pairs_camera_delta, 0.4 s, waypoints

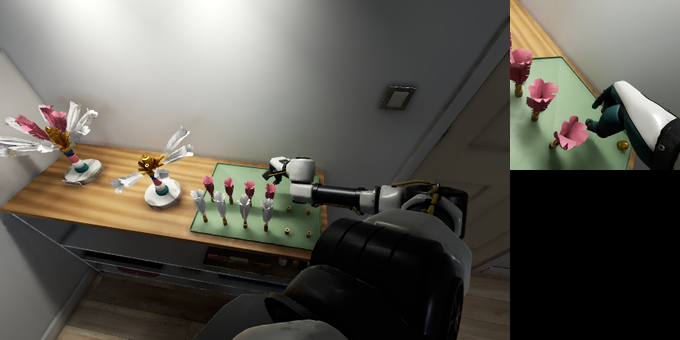R 73 33 842, -13 58 80, -28 -80 54, 13, tips 15 27 124, 15 67 126, 6 43 74, -10 41 65, -22 39 60. Base. Head -46 46. Camera 1551, 0 -69 -72

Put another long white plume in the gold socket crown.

position x=+31 y=+60 z=-9 rotation rx=-3.6 ry=+2.9 rz=+16.7 grip=-1 thumb thumb_x=+0 thumb_y=+0 thumb_z=+0 index index_x=+0 index_y=+0 index_z=+0 middle middle_x=+0 middle_y=+0 middle_z=+0 ring ring_x=+0 ring_y=+0 ring_z=-1 little little_x=+0 little_y=+0 little_z=+0 | base forward=+0 left=+0 turn_left=+0.0 | head pan=+0.1 tilt=+0.0
